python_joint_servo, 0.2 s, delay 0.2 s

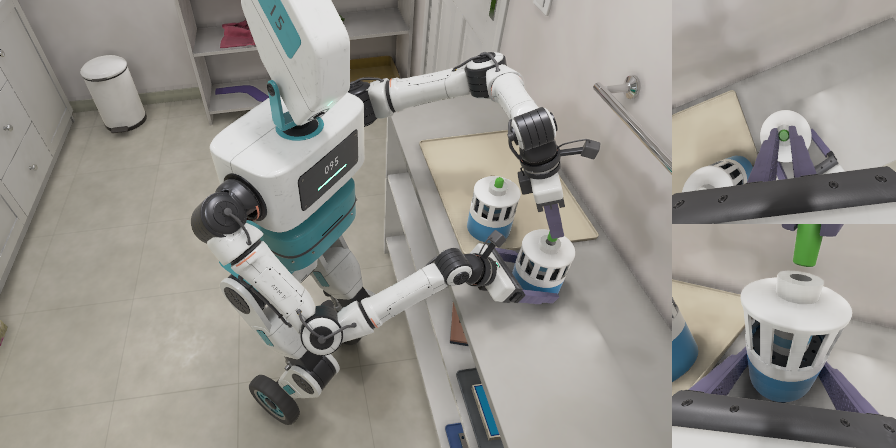R joints 47 1 -53 83 -145 50 5, 587 181 24, 52 70 -50, 80 -60 0, 107. L joints 111 27 -91 80 -95 99 -100, 585 180 195, 33 18 -93, 49 -87 0, 18. Torso joints 298. Base. Camera 685 -629 964, -45 53 -72, 79 60 -5
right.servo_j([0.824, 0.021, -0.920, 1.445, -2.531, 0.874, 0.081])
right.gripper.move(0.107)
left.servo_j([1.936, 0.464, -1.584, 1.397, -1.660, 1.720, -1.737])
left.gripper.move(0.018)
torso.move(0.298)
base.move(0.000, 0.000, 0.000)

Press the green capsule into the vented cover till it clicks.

right.servo_j([0.824, 0.020, -0.921, 1.443, -2.532, 0.874, 0.081])
right.gripper.move(0.098)
left.servo_j([1.904, 0.480, -1.598, 1.433, -1.680, 1.690, -1.713])
left.gripper.move(0.009)
